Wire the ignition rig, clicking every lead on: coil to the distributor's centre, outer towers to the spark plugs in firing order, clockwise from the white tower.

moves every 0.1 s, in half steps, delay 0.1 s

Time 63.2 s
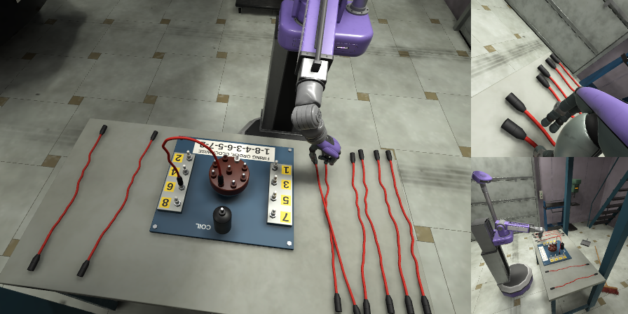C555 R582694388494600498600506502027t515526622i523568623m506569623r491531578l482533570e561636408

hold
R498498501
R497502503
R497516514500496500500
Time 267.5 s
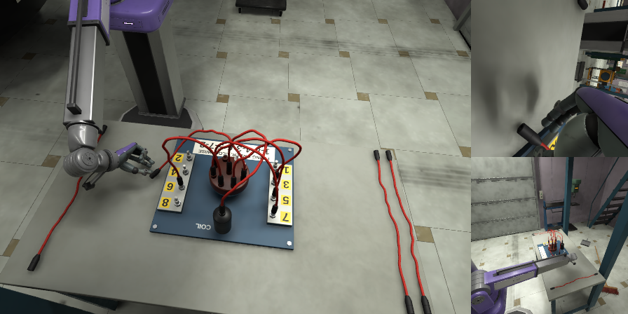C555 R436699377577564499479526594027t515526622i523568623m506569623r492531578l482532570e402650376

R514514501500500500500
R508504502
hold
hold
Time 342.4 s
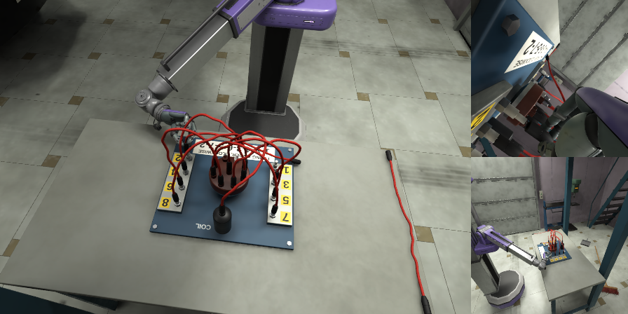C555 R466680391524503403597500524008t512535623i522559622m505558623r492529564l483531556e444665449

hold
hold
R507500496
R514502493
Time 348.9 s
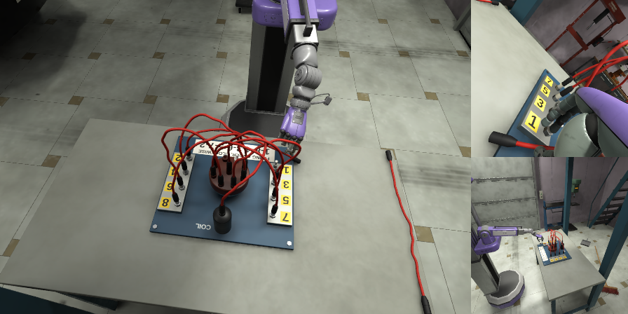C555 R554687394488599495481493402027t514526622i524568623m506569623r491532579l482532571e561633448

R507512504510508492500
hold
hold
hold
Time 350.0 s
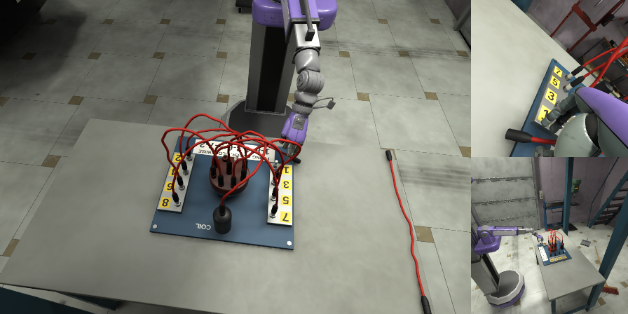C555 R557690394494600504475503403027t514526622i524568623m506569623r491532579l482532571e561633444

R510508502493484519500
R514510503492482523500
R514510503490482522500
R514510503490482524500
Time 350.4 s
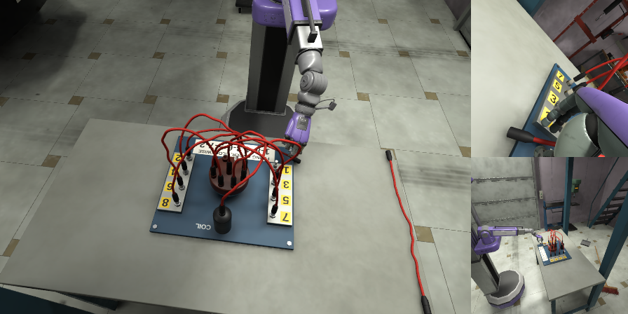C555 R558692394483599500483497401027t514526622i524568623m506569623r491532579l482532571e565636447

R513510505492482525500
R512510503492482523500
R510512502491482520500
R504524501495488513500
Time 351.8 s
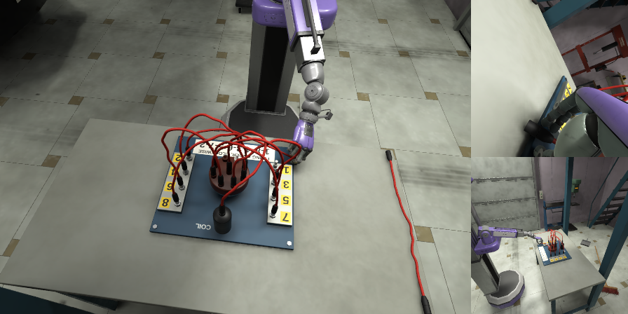C555 R560702394462591486504486401024t515528622i524567623m506568623r491532579l482532571e571649451

Rt500505500i500495500m500496500
Rt500504500i500495499m501496500
Rt500504500i500495499m501496500
Rt500504500m500495500
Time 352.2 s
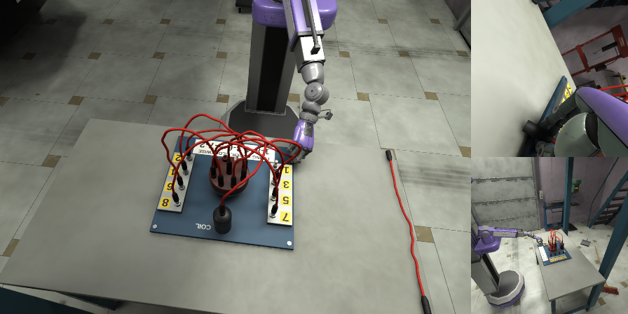C555 R560702394462591486504486401014t515533622i524562623m506563623r491532579l482532571e571649451

Rt500499500i500503501m500495500
Rm500495500
Rt501503499i500501500m500500499
Rt501513496i499496499m500498498r500499497l501500498
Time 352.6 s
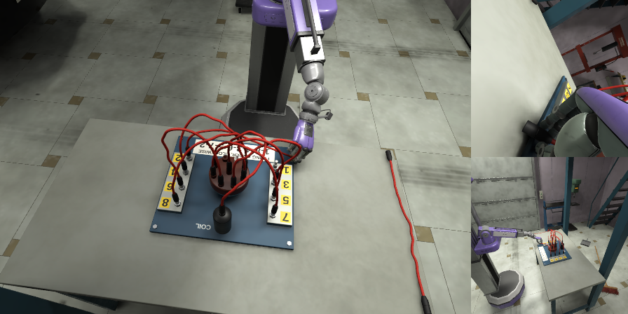C555 R560702394462591486504486401014t515532622i524564623m507558623r491532579l482532571e571649451

Rt502517494i499493498m499496497r500499496l502499496
Rm499493498r500499496
Rt502515494i499491498m499492497r500499496l502499496
Rt502517493i499490498m500491496r500499496l501499496
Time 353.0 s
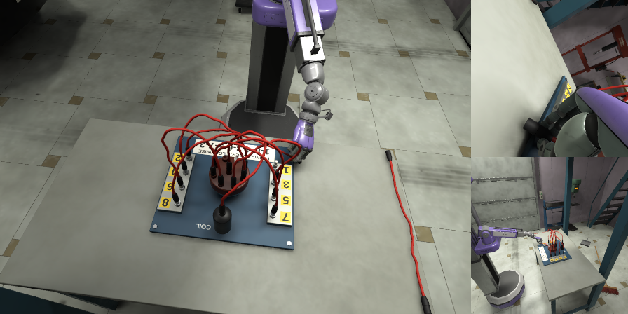C555 R560702394462591486504486401009t515537621i524563623m506558622r491531575l483531567e571649451

Rt502519492r500499496l501499496
Rm500491496r500499496l501499496
Rt503521491i498489497m499490496r500499496l501500496
Rr500499496
Rm499490495
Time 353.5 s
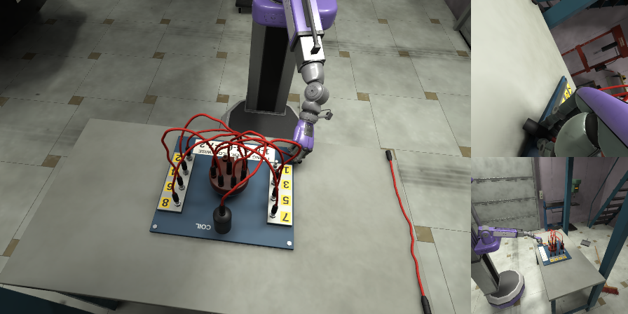C555 R560702394462591486504486401008t515537621i524562623m507558622r492529571l484530561e571649451

Rt502514494i498493498m499494497r500500501l500500502
Rt501501498i499500499m500503499r500502504l499502505
Rt500492500i500504500m500509500r500502506l499501506
Rt500490501i500504500m500509500r500502505
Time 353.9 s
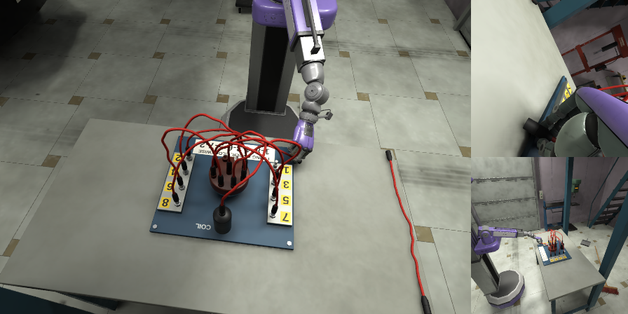C555 R560702394462591486504486401009t515537621i523563623m506559622r492529571l483531561e571649451

Rt500490502i500504501m500507501l500500506
Rt500496501r500501504l500501506
Ri500501500m500500501
Ri500499500
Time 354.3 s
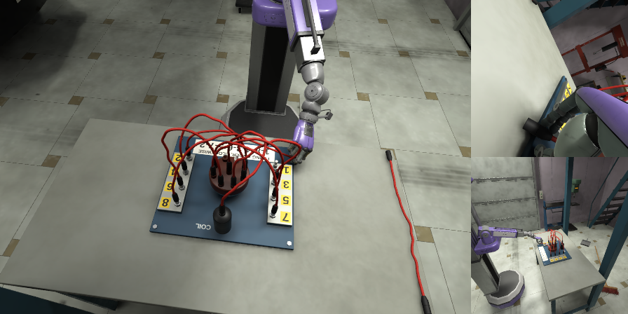C555 R560702394462591486504486401025t515528622i523568623m506568623r492531577l482531568e571649451

R502498500m500499500
R506500501
hold
hold
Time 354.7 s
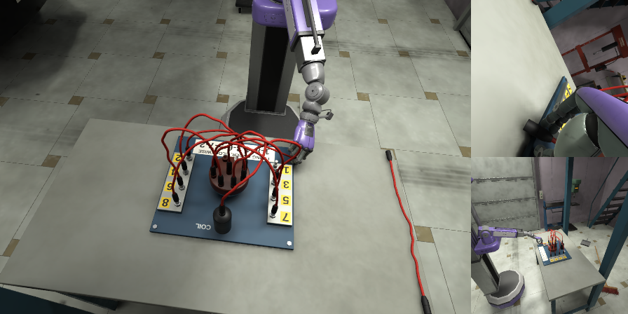C555 R561702394462591486504486401024t514528622i523567623m506567623r492532579l482532570e571649451

Rt501500500
hold
Rt501502500i500495500m500498500
R500498500t501505500i500492499m500494500
hold
Rt500505500i500495499m500494500
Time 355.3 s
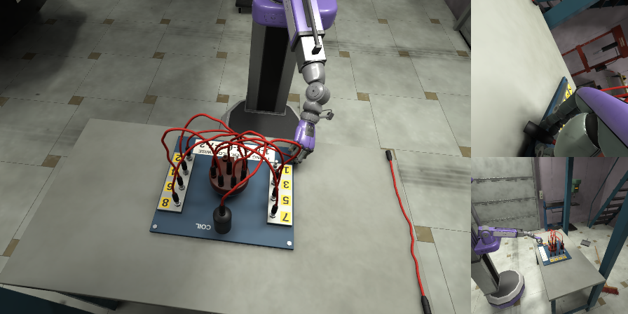C555 R561702394462591486504486401015t515531622i524561622m506562623r492532579l482532570e572649451

Rt500499500i500501500m500494500
Rt500499500i500501500m500494500
Rm500494500
Rt501511497i499497500m500497498r500499498l500500499
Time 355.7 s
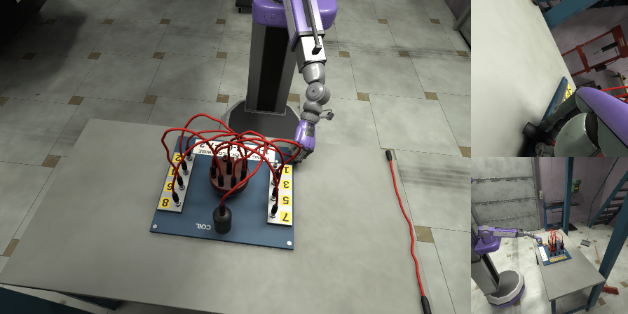C555 R561702394462591486504486401013t515531622i524561622m506557624r492532579l482532570e572649451

Rt502520493i499493498m500495496r500499496l501499497
Rt503523491i499491498m499493495l501499496
Rt502520492m499491495r500499496l502499496
Rt503520492i498490497m499489495r500499496l502499496
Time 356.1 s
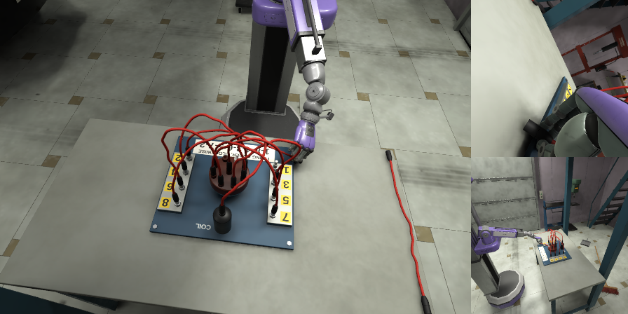C555 R561702394462591486504486401009t515535621i524561623m506557623r492531576l483531567e572649451

Rt503521492i498489497r500499496l501499496
Rm500489495r500499496l501499496
Rr500499496l501500497
Rt503521491m499488495r500499496l501500497
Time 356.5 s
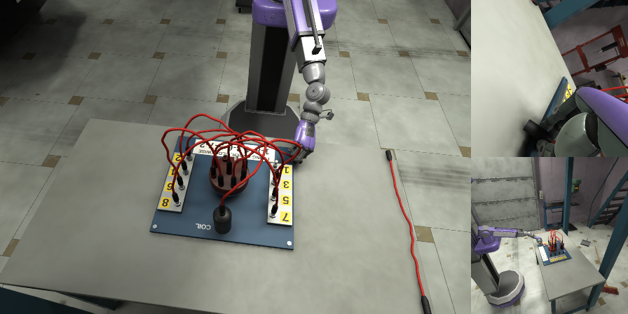C555 R561702394462591486504486401009t515535622i524560622m507557623r492530571l484530561e572649451

Ri498489497r500499496l500500498
R498496501
R496476501r500499496l500501499
R489454501500500502500
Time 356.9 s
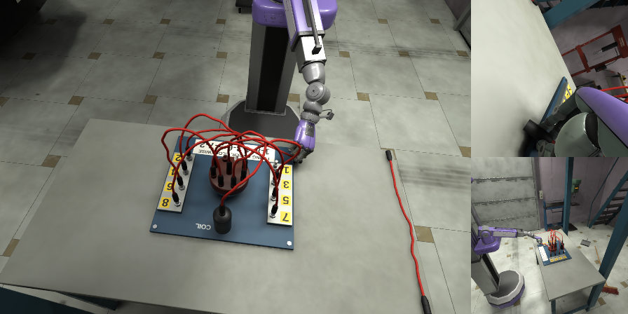C555 R561701394462591486504486401008t515535622i523560622m505556623r492529568l484530559e572649451

R467440502498498510500
R442436500498496518500t503522491i499489497r500500497l500501499
R420444499499494529500t503523490i499488496m500488494
R403452499499494537500t504526488i498486496m500486493
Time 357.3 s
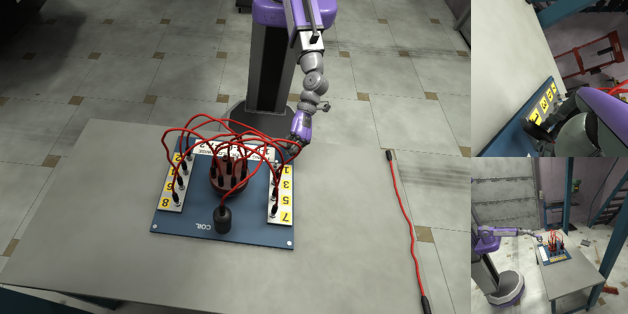C555 R549687393451586484508486401008t515535622i524560622m505556623r492528565l483531557e566639452

R398456497498492541500t504529486i497485495m500485492r499501498
R394454496498492543500
R394454494500492543500
R395456492500492543500
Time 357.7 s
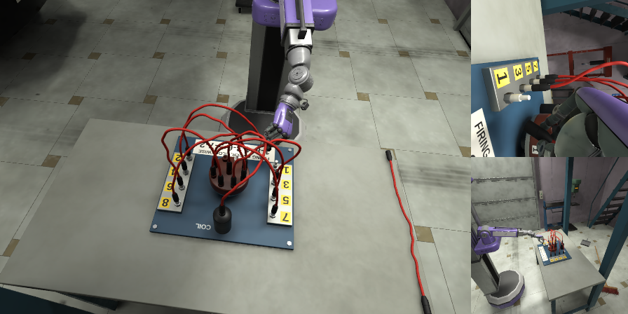C555 R529679392432570480517489402007t515535622i523560622m501554622r492529564l483531556e557637453

R401456486500492541500
R406458479502494540500
R420464466502494535500
R436474457501496531500
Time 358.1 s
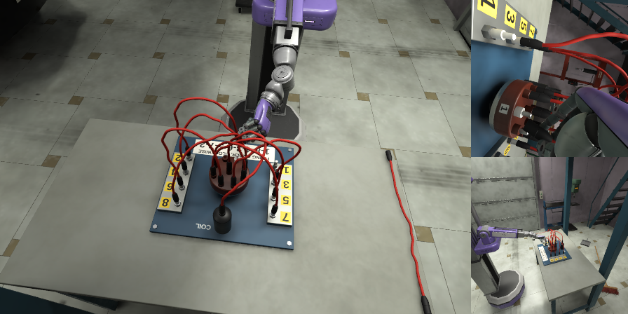C555 R508669388415548477524496403007t515535622i523560622m501554622r492529564l483532556e546636451

R455496464501496521500
R471512474501498513500
R484512488
hold
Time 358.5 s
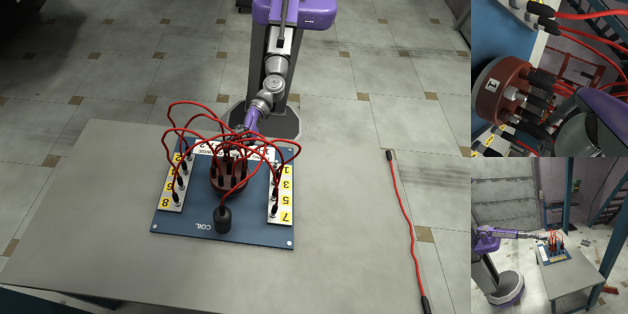C555 R499669380410536475527500404007t515535622i523560622m501554622r492529564l483532556e539640443

hold
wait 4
R501498502
hold
hold
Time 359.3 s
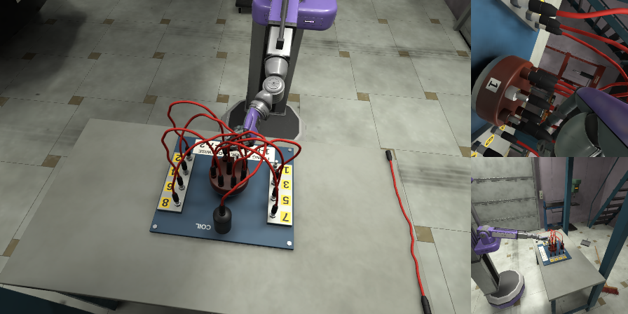C555 R500669380410536475527500404007t515535622i523560622m501554622r492529564l483532556e539640443

hold
R497504503
R497508505
R497508503
R500506502
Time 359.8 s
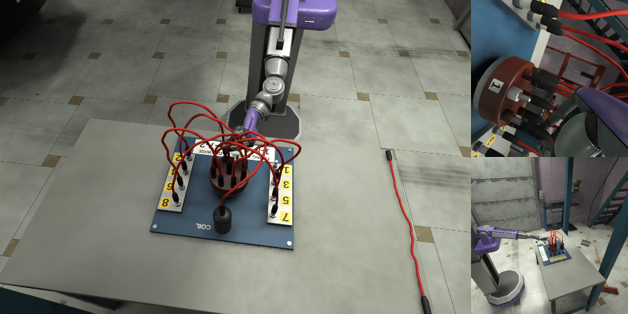C555 R500670381410536475527500404007t515535622i523560622m501554622r492529564l483532556e539641443

R500510502
R500510502
R500506502
R500502502
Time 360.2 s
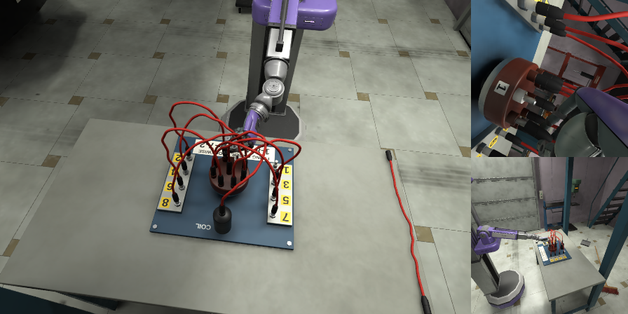C555 R500672381410536475527500404007t515536622i523561622m501554622r492529564l483532556e539642443

hold
hold
R500504500506498501500t507541474i496476491m503481488l501499502
R502510499510496502500t511551457i495467484m503473481
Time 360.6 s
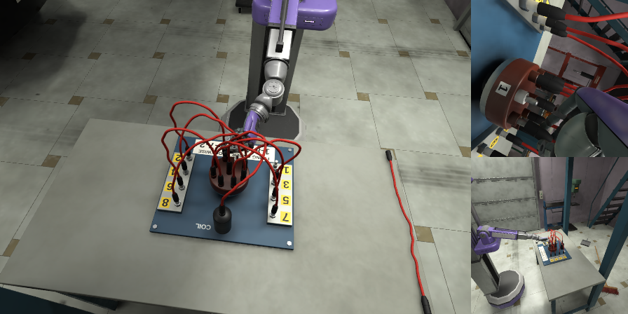C555 R500672381410536475527500404007t515536622i523561622m501554622r492529564l483532556e539643443

R502518499t511551456m502472480l501500501
R500524500t511552455i491466483m498470479
R496522499
R494524499500498498500
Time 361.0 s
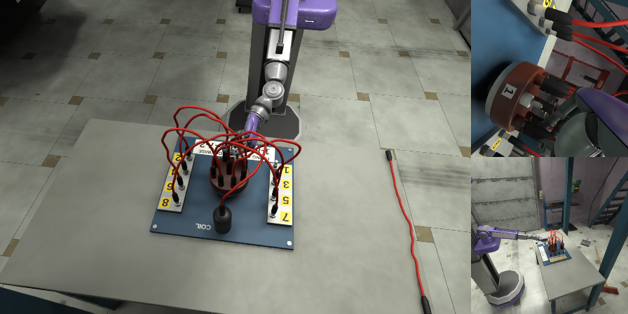C555 R500674380410535475529504404005t514537621i524560622m505554622r492529565l483531557e539644442

R495528503503490497500t513552455i493465483m498469478
R495528505503484497500
R496530501502496499500
R499532498502514499500t515552455i493465482m498467476r500500498
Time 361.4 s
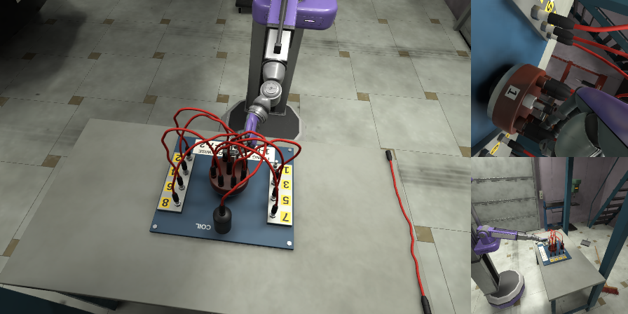C555 R500676380412536468535504406005t511538621i523560622m505555623r492529564l483531557e537645444

R499526496502524499500
R499524496502522499500
R496524499502506499500
R495524505502490499500t517554454i493466482m497466476
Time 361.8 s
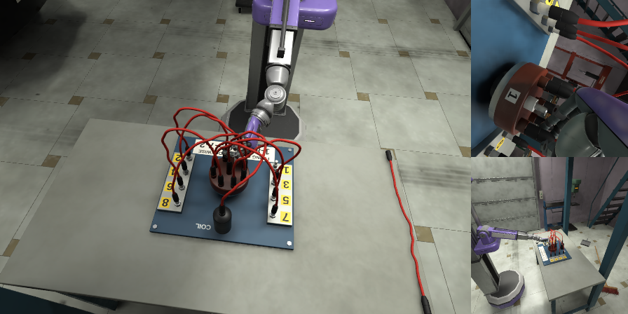C555 R500676380409535480523503403005t510537621i524559622m505555624r492529564l483531557e541646439

R497522505503488497500
hold
hold
R495524503504500499500
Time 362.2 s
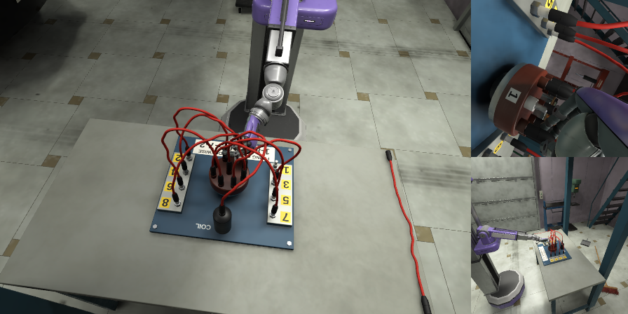C555 R500676380410536474529503404005t510536621i524558622m506554624r492529564l483531557e539646442

R493524504504498499500
R494526509502490499500
R495526511502484499500
R497502497500502500500
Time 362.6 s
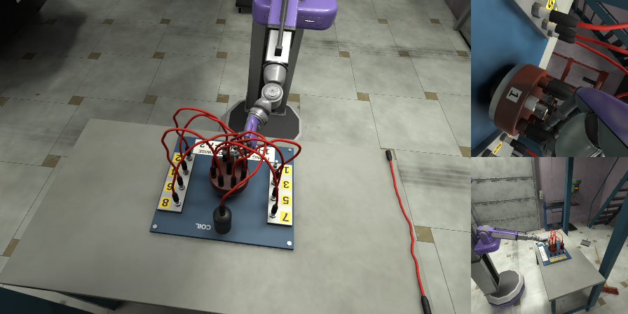C555 R500677380411536471532503405005t510536621i523559622m506555624r492529564l483531557e538646443

hold
hold
hold
hold
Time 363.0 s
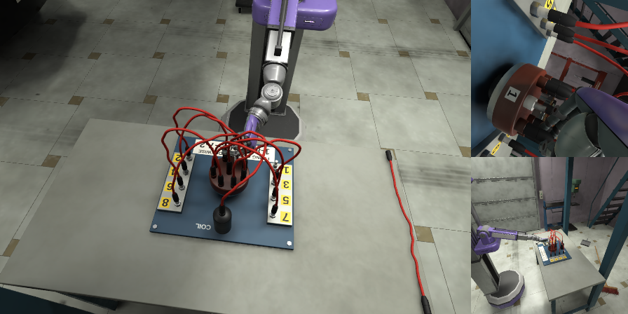C555 R500676380411536472531503405005t512536621i524558622m506554624r492529564l483531557e538646443

Rm496467475
Rt512547467i494474488m497475482r500500502l500500502
Rt506521490i498493497m499495494r500500503l500500508
Rt504495500i500508501m500512499r499501508l500500510
Rt503490501i499510501m500515499l500500507
Rt504488501i499510501m501515499
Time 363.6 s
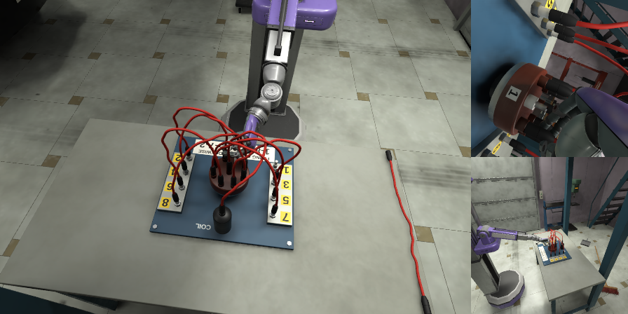C555 R500676380411536472531503405012t512534621i524562622m506560623r492529571l483531564e538646443

Ri500505500m500507500r500501503l500501502
Rt501497500i500501500m500501500r500501503l500501502
Rt500501500r500501503l500501502
Ri500499500m500499500r500501503l500501502
R501496502m500499500l500501504
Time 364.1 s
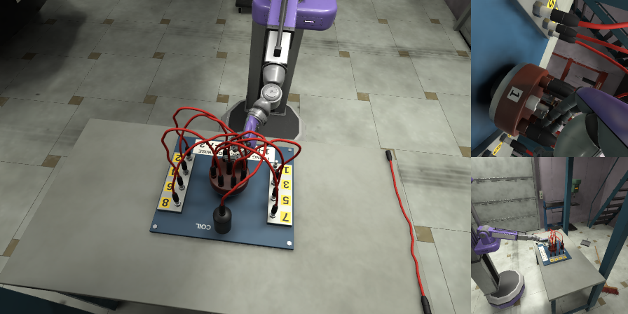C555 R500677379411536472531503405029t516525622i524569623m506569623r491531576l482532567e538646443

R513484505
R527468507498500500500
R550460513496496499500
R574462518494492499500
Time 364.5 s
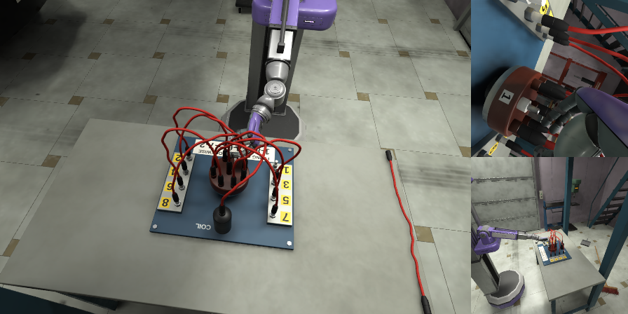C555 R504673380411536472531502405026t516526622i524569623m506567622r492531578l482533570e540644444

R593486523492480492500m500503501
R599514525493468486500
R599534525496462483500
R599542523501462480500
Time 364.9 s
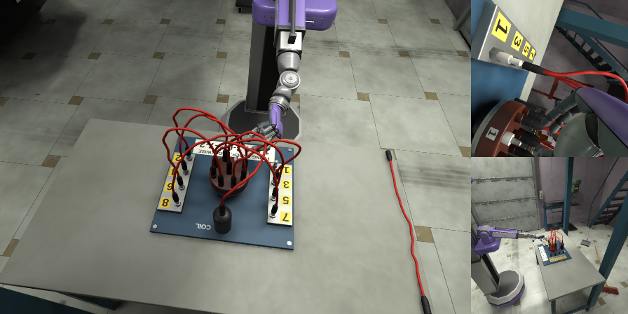C555 R524672384420540456546496412027t516526622i524569623m506569623r492531578l482533570e550641453

R599546525507464479500
R599544525510464478500
R600538519512464478500
R603532515514464477500
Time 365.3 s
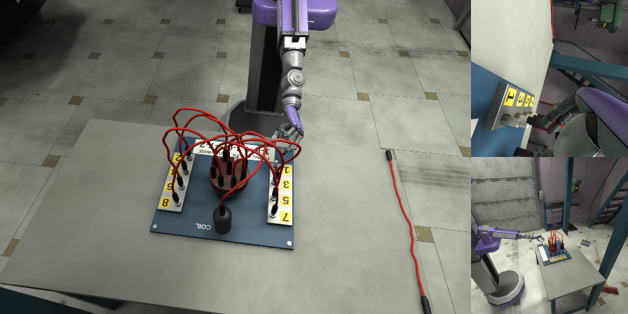C555 R548682389443554438569491428027t516526622i524569623m506569623r492531578l482533570e556645462

R606524512514464477500
R609518509516464477500
R610514507518464478500
R612514505522466479500
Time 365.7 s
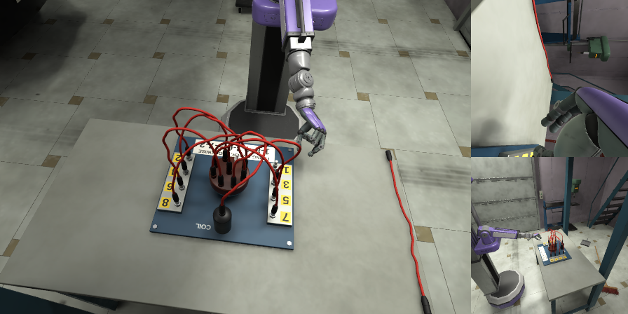C555 R570687391465566434582487444027t516526622i524569623m506569623r492531578l482533570e560645461

R616514506527468482500
R620518507533468483500
R620518505538470487500
R621514503540472487500
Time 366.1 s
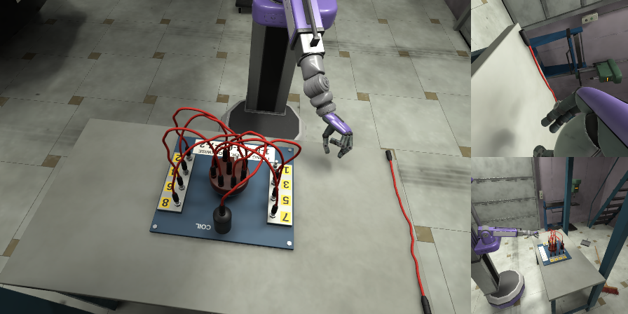C555 R596691393488582444591486461027t516526622i524569623m506569623r492531578l482533570e569643454

R621512501540474489500
R624508500541476492500
R624506500541476494500
R620504499539478493500
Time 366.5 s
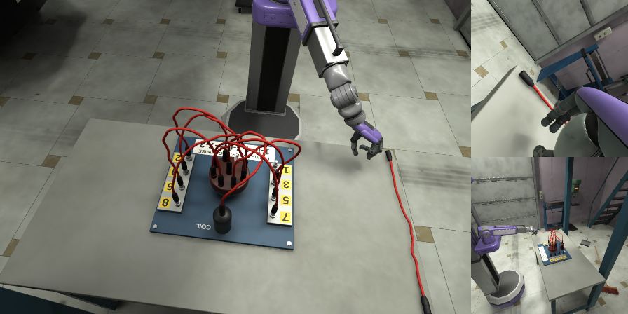C555 R622694394501595469596491475027t516526622i524569623m506569623r492531578l482533570e585641438

R608502498534480494500
R591500498530484495500
R574500500526486496500
R556500499519490497500
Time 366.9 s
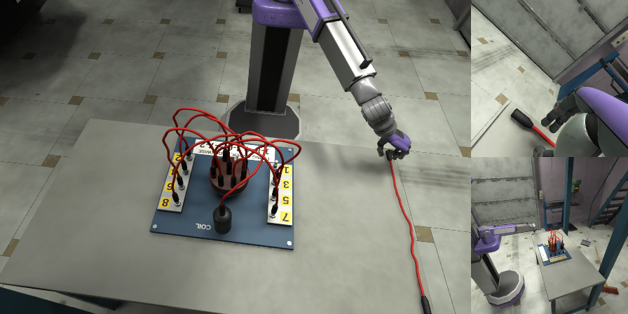C555 R646695395506600495599493487027t515526622i524569623m506569623r492531578l482533570e606641420

R531498499511494499500
R510498500
hold
hold
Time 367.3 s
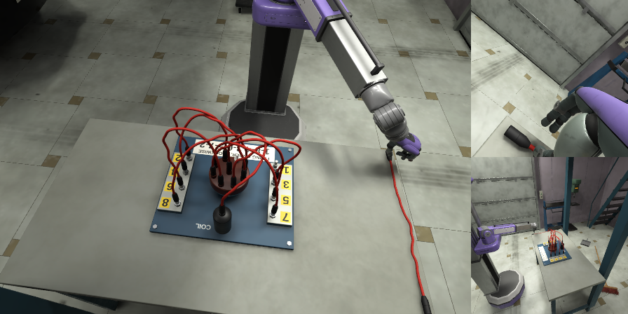C555 R650696395507600501599494489027t515526622i524569623m506569623r492531578l482533570e610641416

R495512511
R493528521499498498500
R495536521
R498538516
